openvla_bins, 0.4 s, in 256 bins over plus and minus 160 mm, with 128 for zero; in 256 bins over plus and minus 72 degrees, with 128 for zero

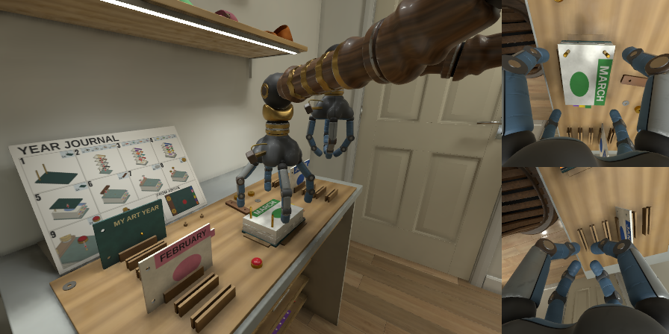R 258 -52 771, 1 95 30, 19 -29 94, 34, tips 0 -27 179, 27 0 179, 0 27 179, -27 0 178. L 67 88 632, 1 95 30, -99 5 -13, 167, tips 0 94 179, 93 -1 179, 1 -92 179, -93 1 179. Base. Camera 1168, -1 -95 -30

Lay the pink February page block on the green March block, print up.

128 128 128 128 128 128 68 128 119 128 136 128 128 128 136 128 120 128 129 128 119 125 128 128 128 189 128 118 128 119 128 128 128 137 128 137 128 128 128 128 128
